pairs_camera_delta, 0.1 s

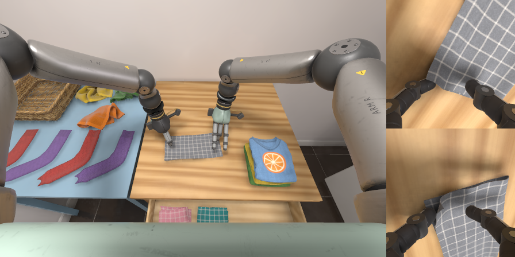R 105 27 735, -13 80 59, 3 60 -80, 36, tips 0 -28 145, 23 102 129, 0 26 147, -23 101 131. L -117 48 721, 14 66 74, 47 61 -64, 36, tips 0 28 145, 23 -102 130, 0 -26 147, -23 -102 130. Base. Head 0 54. Camera 1443, 0 -58 -82

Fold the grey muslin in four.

R: position x=+3 y=-12 z=+8 grip=+1 thumb thumb_x=+0 thumb_y=+0 thumb_z=+0 index index_x=+0 index_y=+0 index_z=+0 middle middle_x=+0 middle_y=+0 middle_z=+0 ring ring_x=+0 ring_y=+2 ring_z=-2 | L: position x=-4 y=-8 z=+7 grip=+1 thumb thumb_x=+0 thumb_y=+0 thumb_z=+0 index index_x=+0 index_y=+0 index_z=+0 middle middle_x=+0 middle_y=+0 middle_z=+0 ring ring_x=+0 ring_y=+1 ring_z=+0 | base forward=+0 left=+0 turn_left=+0.0 | head pan=+0.1 tilt=+0.0
